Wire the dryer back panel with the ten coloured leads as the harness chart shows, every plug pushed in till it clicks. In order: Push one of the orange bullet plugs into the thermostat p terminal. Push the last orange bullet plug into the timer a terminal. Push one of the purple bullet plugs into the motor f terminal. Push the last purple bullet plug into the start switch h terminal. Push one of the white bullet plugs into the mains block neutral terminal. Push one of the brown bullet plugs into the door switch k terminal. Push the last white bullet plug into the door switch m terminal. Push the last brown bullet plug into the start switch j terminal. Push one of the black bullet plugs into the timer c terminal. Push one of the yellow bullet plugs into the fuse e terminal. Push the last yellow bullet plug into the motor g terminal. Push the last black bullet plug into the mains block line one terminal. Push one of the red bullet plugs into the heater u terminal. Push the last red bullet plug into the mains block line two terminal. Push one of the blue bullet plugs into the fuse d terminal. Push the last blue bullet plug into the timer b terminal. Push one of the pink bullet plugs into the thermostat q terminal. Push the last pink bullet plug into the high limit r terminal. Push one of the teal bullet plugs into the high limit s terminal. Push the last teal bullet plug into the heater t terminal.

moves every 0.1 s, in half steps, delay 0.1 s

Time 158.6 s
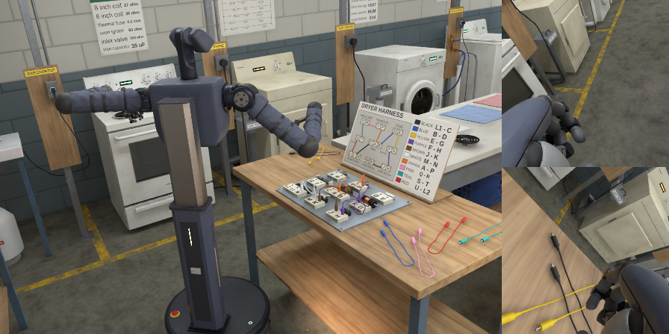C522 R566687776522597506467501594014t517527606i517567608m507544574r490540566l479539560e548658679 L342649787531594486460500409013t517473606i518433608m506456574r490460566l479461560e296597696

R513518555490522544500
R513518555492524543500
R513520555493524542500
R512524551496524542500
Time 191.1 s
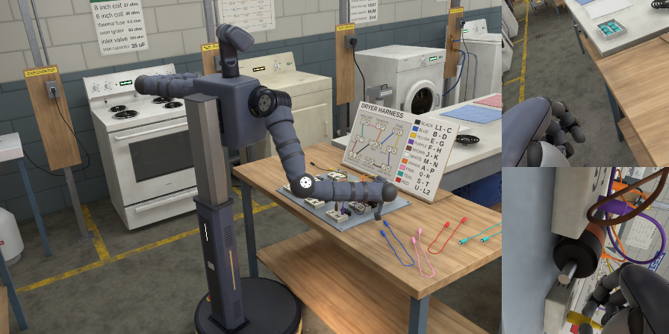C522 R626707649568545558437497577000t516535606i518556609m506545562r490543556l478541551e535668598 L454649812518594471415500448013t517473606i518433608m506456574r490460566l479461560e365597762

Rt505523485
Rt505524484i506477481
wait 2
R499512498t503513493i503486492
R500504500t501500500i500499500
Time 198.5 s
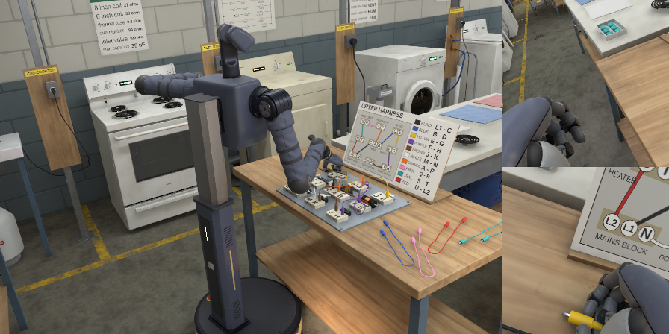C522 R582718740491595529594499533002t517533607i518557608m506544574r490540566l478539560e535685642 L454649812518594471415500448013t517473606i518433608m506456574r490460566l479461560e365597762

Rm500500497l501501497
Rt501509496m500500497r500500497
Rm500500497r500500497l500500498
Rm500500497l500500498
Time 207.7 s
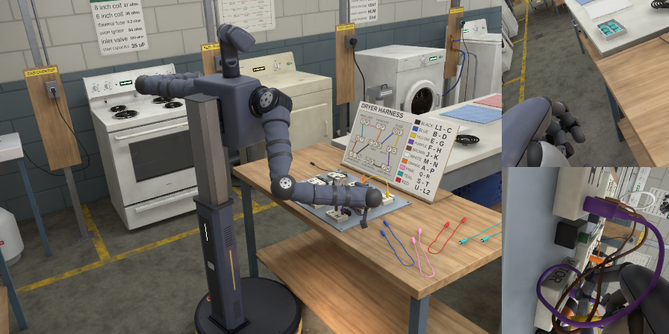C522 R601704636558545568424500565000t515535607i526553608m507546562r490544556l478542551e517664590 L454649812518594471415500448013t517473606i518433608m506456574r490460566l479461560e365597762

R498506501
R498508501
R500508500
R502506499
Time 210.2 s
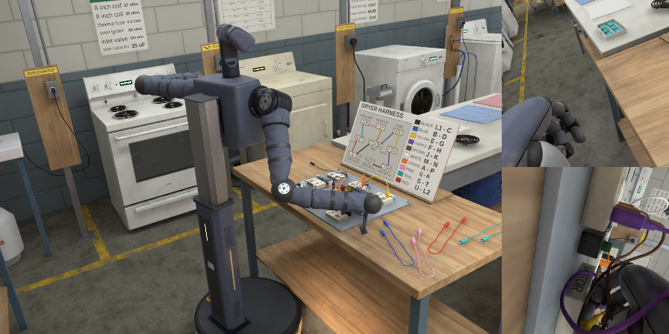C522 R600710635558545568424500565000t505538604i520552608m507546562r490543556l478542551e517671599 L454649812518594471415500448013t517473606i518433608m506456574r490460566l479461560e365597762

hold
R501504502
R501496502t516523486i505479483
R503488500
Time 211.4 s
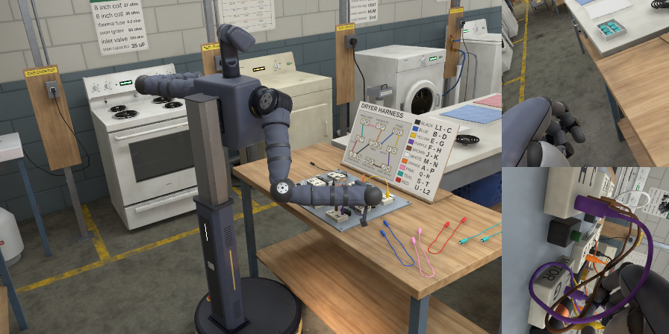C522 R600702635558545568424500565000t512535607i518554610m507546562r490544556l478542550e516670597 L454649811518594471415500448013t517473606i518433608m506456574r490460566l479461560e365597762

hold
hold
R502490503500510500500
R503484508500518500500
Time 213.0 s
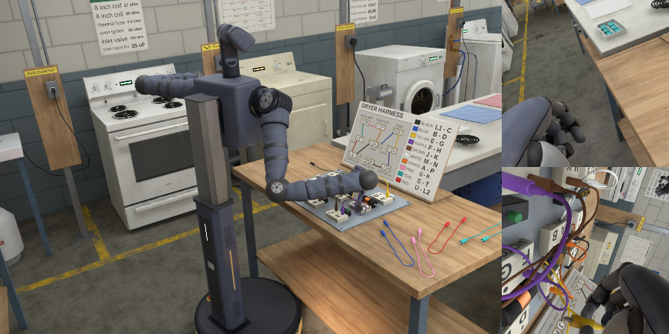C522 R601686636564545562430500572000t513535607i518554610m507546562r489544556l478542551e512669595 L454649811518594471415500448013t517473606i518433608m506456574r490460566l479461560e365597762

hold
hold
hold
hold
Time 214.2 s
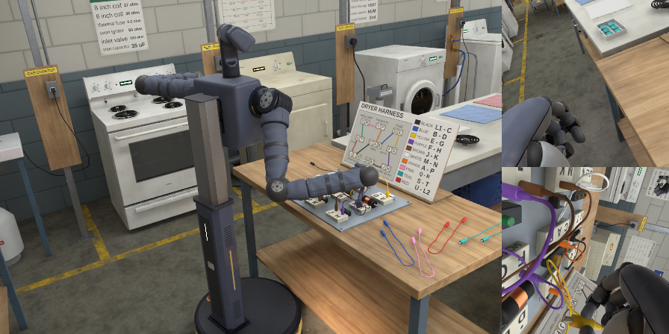C522 R600684632561553559430500572000t513535607i518554610m507546562r489544556l478542551e513666592 L454649812518594471415500448013t517473606i518433608m506456574r490460566l479461560e365597762

R489478451476500525500t505514494
R489482451476500525500
R489486451476500525500t505513494
R491492450475500528500
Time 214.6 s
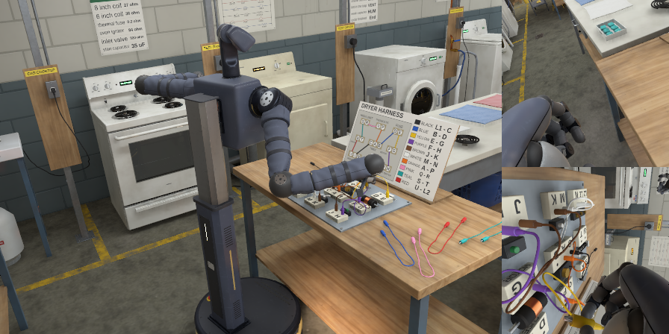C522 R597681621549573547430500572000t513535607i518554610m507546562r489544556l478542551e516656583 L454649811518594471415500448013t517473606i518433608m506456574r490460566l479461560e365597762

R491494450475500528500
R489496451476500525500
R490498453476500525500
R490500453476500525500
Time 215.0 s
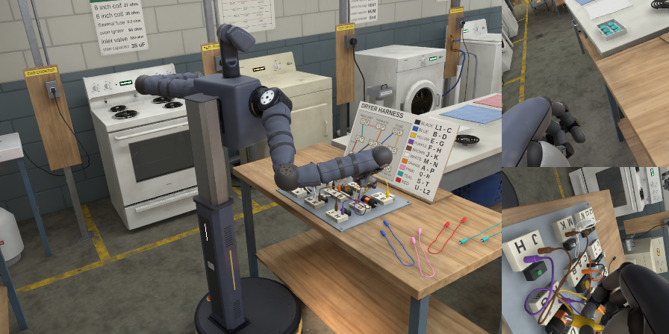C522 R594681609533589533430500572000t513535607i518554610m507546562r489544556l478542551e522647576 L454649811518594471415500448013t517473606i518433608m506456574r490460566l479461560e365597762

R490502453476500525500
R489506451474500526500
R489512451474500526500
R490516453476500525500
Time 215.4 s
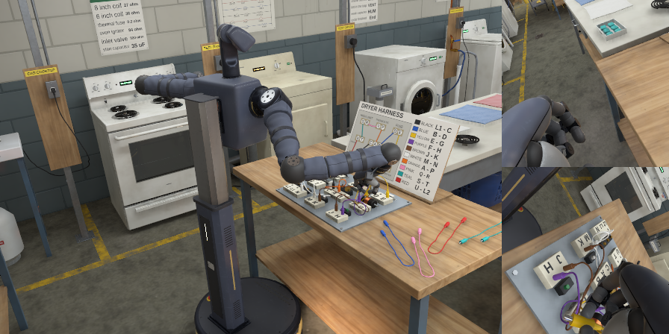C522 R591683598515598515430500572000t513535607i518554610m507546562r489544556l478542551e527639573 L454649811518594471415500448013t517473606i518433608m506456574r490460566l479461560e365597762

R490528453476500525500e527466490
R491544457476500525500
R491566470483500517500
R491582484490500510500t504515493i503487491
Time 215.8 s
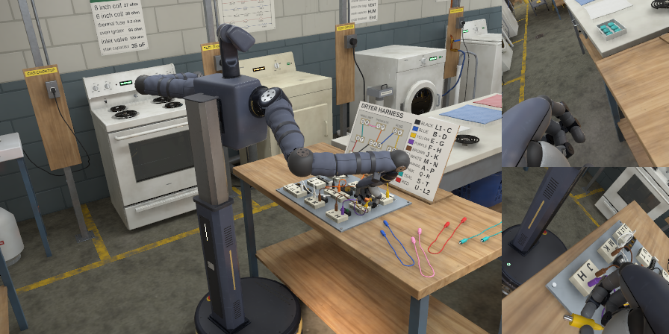C522 R588693588498600499431499572000t513535607i518554610m507546562r489544556l478542551e533635572 L454649811518594471415500448013t517473606i518433608m506456574r490460566l479461560e365597762

R490590490493500507500t504516492i503485490
R493590493494500505500t505518491i504484489
R495580496495500504500t505520489i504482487
R496566498497500502500t505521488i504481486
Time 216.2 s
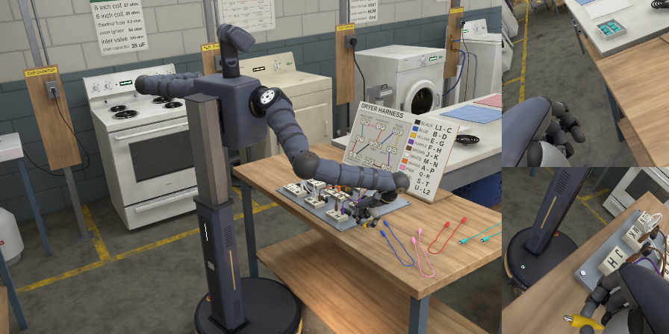C522 R586712586493600494431499572000t513535607i518554610m507546562r489544556l478542551e537640575 L454649811518594471415500448013t517473606i518433608m506456574r490460566l479461560e365597762

R499544498t506522487i505480485
R499526498
Rt506519489i504482487
R498502501t505515493i503486491r500500499
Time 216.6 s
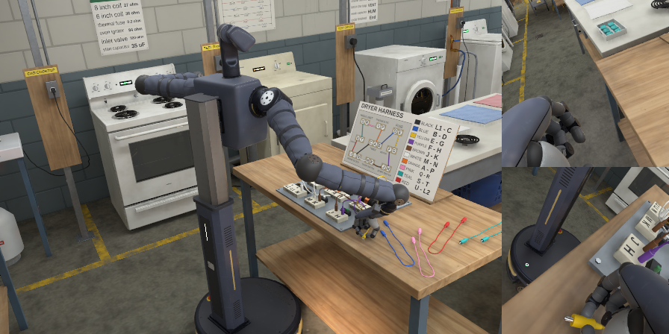C522 R586719586493600494431499572000t512536607i518554610m507546562r489544556l478542551e538642577 L454649811518594471415500448013t517473606i518433608m506456574r490460566l479461560e365597762

Rt505512495i503488493
hold
Ri503488492
Rt503508496i502492495
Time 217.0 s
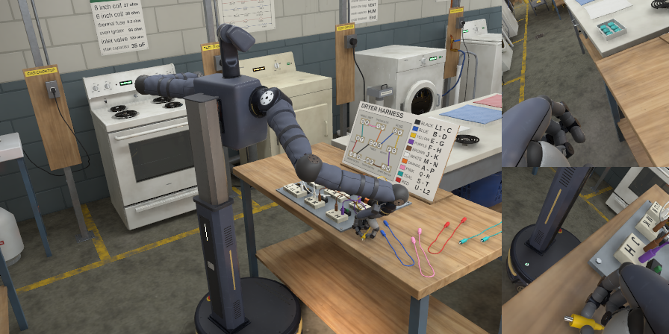C522 R586719586493600494431499572000t513535608i518555610m507546562r489544555l478542551e538642577 L454649811518594471415500448013t517473606i518433608m506456574r490460566l479461560e365597762

Rt500502499i500498499
Rt500499500i500501500
Rt500498500i500502500
Rt500497500i499503500
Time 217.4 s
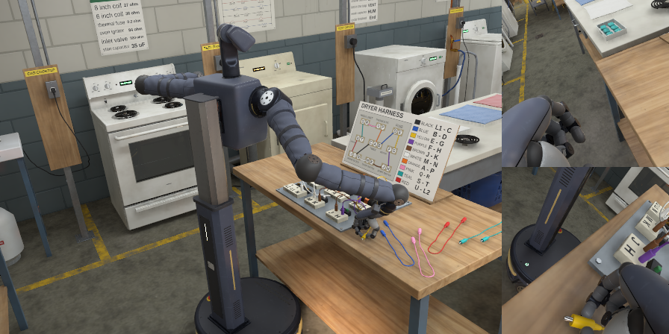C522 R586719586493600494431499572003t512533608i518557611m507546562r489544555l478542551e538642577 L454649811518594471415500448013t517473606i518433608m506456574r490460566l479461560e365597762

Rt501495499i499506499m500500501r500499501l500500501
Rt502489500i498512498m500499505r500498504l501498503
Rt503493500i499509498m500499506r501496505l501498505
Rt504499499i500505498m500500506r500499505l501498506
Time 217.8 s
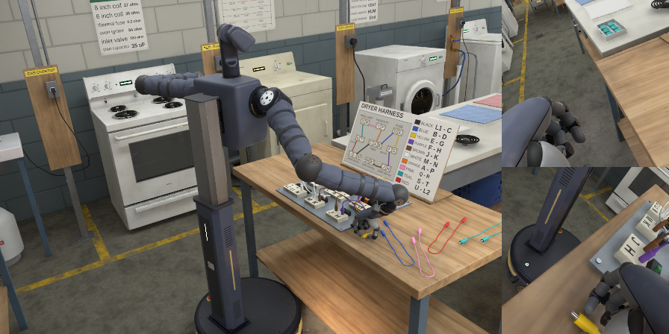C522 R586719586493600494431499572017t514524608i517567609m507545567r490541559l478540553e538642577 L454649811518594471415500448013t517473606i518433608m506456574r490460566l479461560e365597762

Ri500500499m500500506r500500503
R500498500m500499505r500500502l500500503
R500494500m500499504r500500502
R504486502r500500502
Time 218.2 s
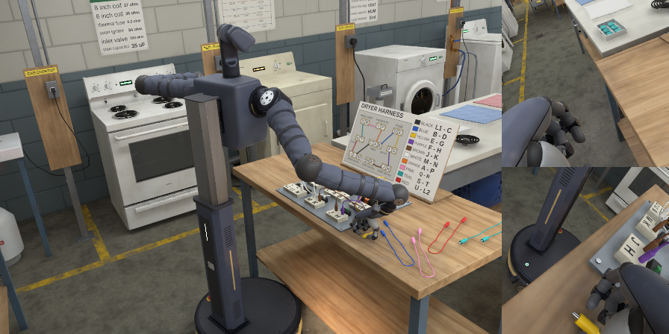C522 R586718586493600494431499572014t517526606i517567608m507544573r490541563l478540558e538642577 L454649811518594471415500448013t517473606i518433608m506456574r490460566l479461560e365597762

R510476507r500500502l501500501e505486494
R515470514r500500502
R522472521
R526476526r500500501l500499501
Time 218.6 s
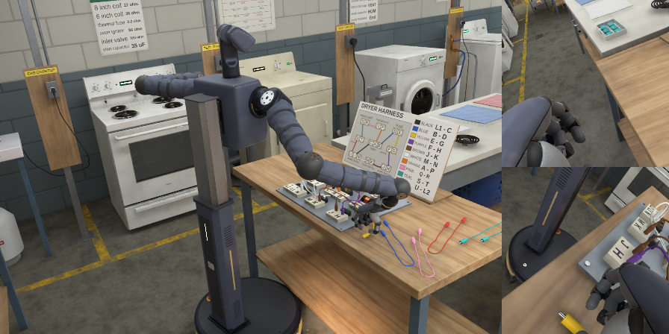C522 R589712589493600494431500572014t517527606i517567608m507544574r490541565l479540559e540640576 L454649811518594471415500448013t517473606i518433608m506456574r490460566l479461560e365597762

R525474524
R518476519
R510486510
hold
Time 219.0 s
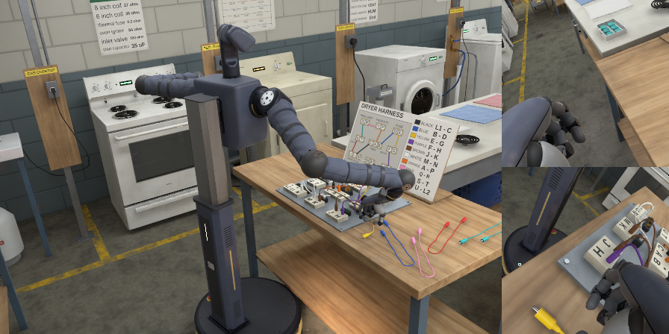C522 R593708593493600494431500572014t517527606i517567608m507544574r490541566l478539560e543639577 L454649812518594471415500448013t517473606i518433608m506456574r490460566l479461560e365597762

hold
R500476497
R501450502500502500500
R501426522498514501500
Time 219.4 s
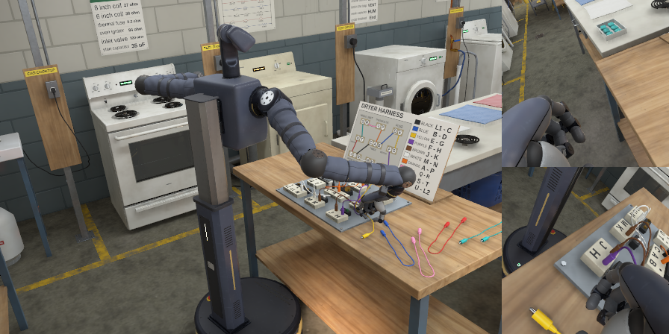C522 R593702593493600494431500572014t517527606i517567608m507544574r490541566l478539560e542637576 L454649811518594471415500448013t517473606i518433608m506456574r490460566l479461560e365597762

R502412540496528505500
R503418555496538508500e489496495
R505432565496544508500e490500497
R506442570496548508500e493506500
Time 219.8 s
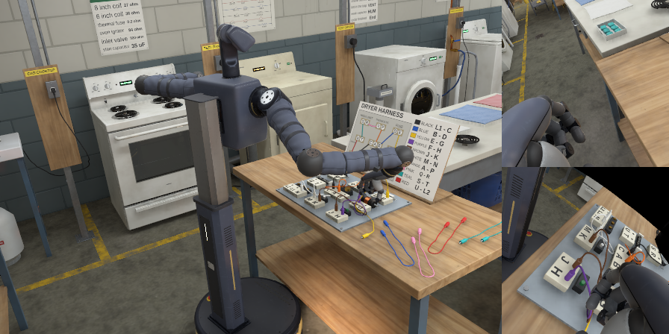C522 R594685604487599493453500588014t517527606i517567608m507544574r490541566l478539560e539636575 L454649812518594471415500448013t517473606i518433608m506456574r490460566l479461560e365597762

R506446567499548508500e491508501
R505448565500548510500
R504448564500548510500
R504450561500548507500
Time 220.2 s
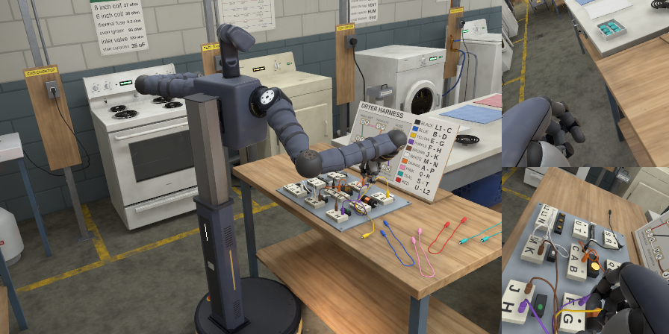C522 R595675617480598497483500598014t517527606i517567608m507544574r490541566l478539560e538638575 L454649811518594471415500448013t517473606i518433608m506456574r490460566l479461560e365597762

R506450560500548507500
R503450559501548509500
R503450559503548510500
R505450558504548509500e499498498
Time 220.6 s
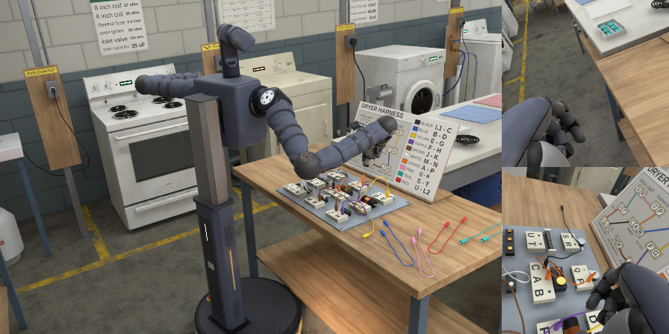C522 R595662632474596507523500597014t517527606i517567608m507544574r490541566l478539560e537639575 L454649811518594471415500448013t517473606i518433608m506456574r490460566l479461560e365597762

R505452558503546508500e500494497
R503456555503544508500e502496499
R502458550505540506500e504496499
R501466539504532505500
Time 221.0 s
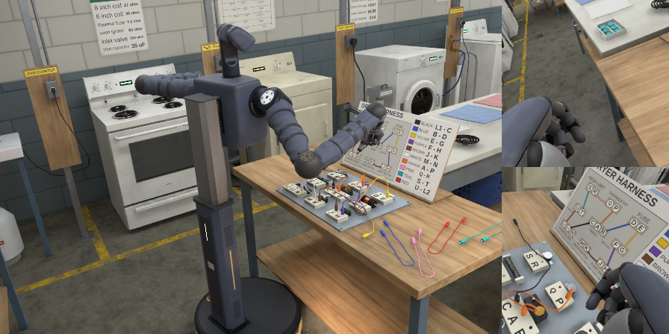C522 R596652645473594518554499584014t517527606i517567608m507544574r490541566l478539560e538638575 L454649812518594471415500448013t517473606i518433608m506456574r490460566l479461560e365597762

R501476529502524503500
R501488514
hold
hold
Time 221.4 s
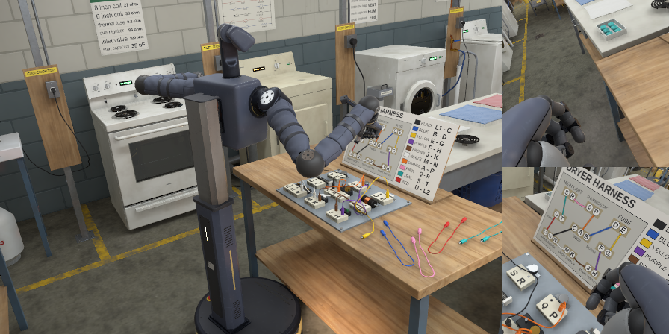C522 R596649649473594522562500578014t517527606i517567608m507544574r490541566l478539560e539637575 L454649812518594471415500448013t517473606i518433608m506456574r490460566l479461560e365597762

B499500499
R500500500500502500500 B491500491
R500500500 B476500476
R495498494 L496498495 B462501460
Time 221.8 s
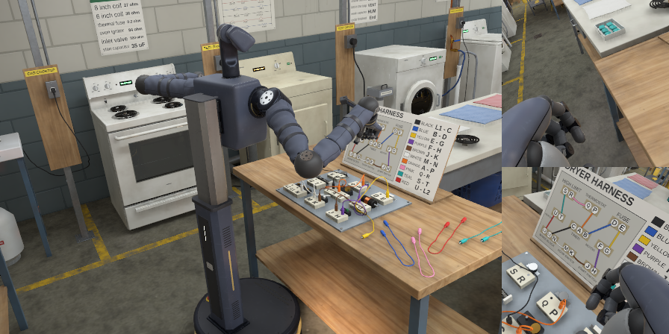C522 R593649644474594522565500576014t517527606i517567608m507544574r490541566l478539560e532637570 L456649810516594470413499450013t517473606i518433608m506456574r490460566l479461560e364597762

B452502449
R489496488 B448503446
B451502450
L504502505 B461502461
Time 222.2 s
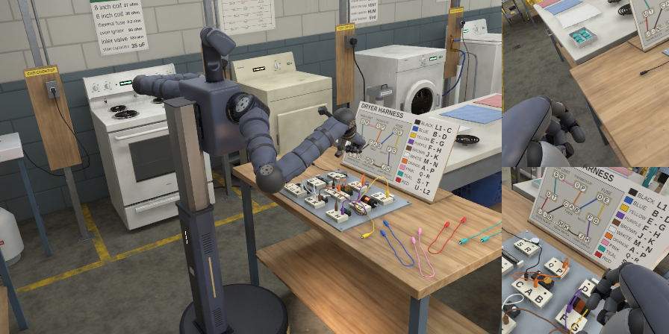C522 R567649609478594527576499565014t517527606i517567608m507544574r490541566l478539560e497638548 L457648795512594469406500465013t517473606i518433608m506456574r490460566l479461560e361597764

B475501475
R510502510 L509504509 B490500489
L506504505 B499500490
B501500476
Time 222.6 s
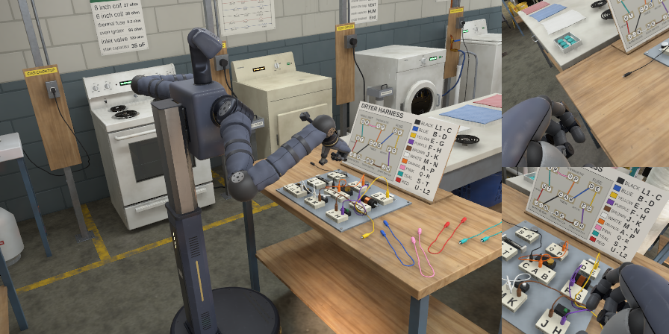C522 R559648600480594528580499560014t517527606i517567608m507544574r490541566l478539560e485638542 L460649792510594468405500470013t517473606i518433608m506456574r490460566l479461560e361597765

L504500499 B501500458
R496500495 B500500445
B500500437
R498500497 B500500433
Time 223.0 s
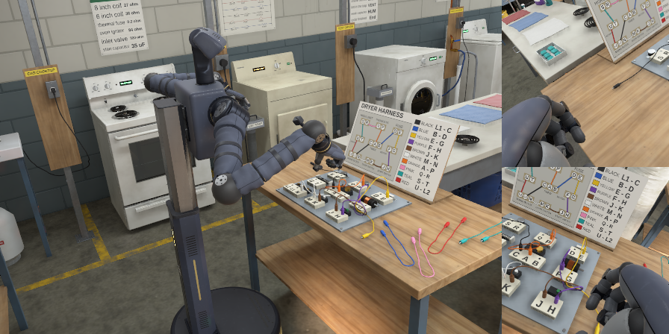C522 R548649582484594530588499547014t517527606i517567608m507544574r490541566l478539560e466638536 L480649787505594466401500485013t517473606i518433608m506456574r490460566l479461560e379597776

L503500500 B500500433
B500500438
B500500447
B500500460
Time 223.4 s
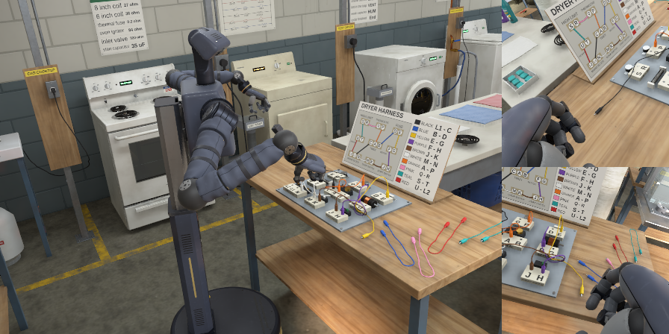C522 R532649562490594533595500530014t517527606i517567608m507544574r490541566l478539560e442638533 L504649776498594466400500504013t517473606i518433608m506456574r490460566l479461560e402597785

B500500476
R502500503 L497500502 B501500490
B504500489
B509500475
